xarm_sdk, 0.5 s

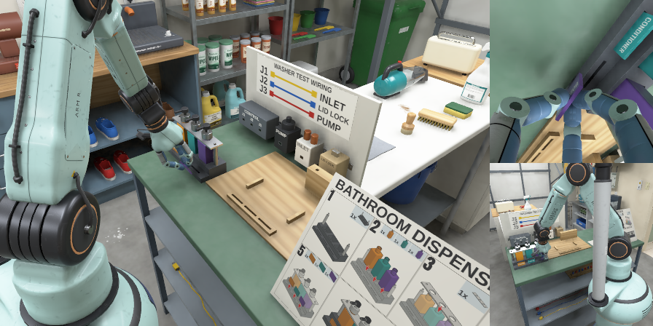R 419 175 68, 32 -17 -93, 92 -19 35, 2, tips 0 -11 147, 7 5 147, -6 5 147. Base. Camera -121 -491 679, 63 51 -59, 63 -78 1
arm.set_servo_cartesian([419.4, 175.2, 68.1, 159.3, 5.4, 76.2])
arm.set_gripper_position(13)
arm.move_thumb(0.0, -10.9, 147.0)
arm.move_index(6.6, 5.2, 146.5)
arm.move_middle(-6.3, 5.0, 146.7)
base.move(0.0, 0.0, 0.0)

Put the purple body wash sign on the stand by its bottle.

arm.set_servo_cartesian([455.9, 183.5, 55.1, 159.0, 5.2, 76.1])
arm.set_gripper_position(0)
arm.move_thumb(0.0, -4.1, 143.6)
arm.move_index(2.3, 1.1, 143.8)
arm.move_middle(-1.4, 0.8, 143.6)
base.move(0.0, -0.2, 0.0)
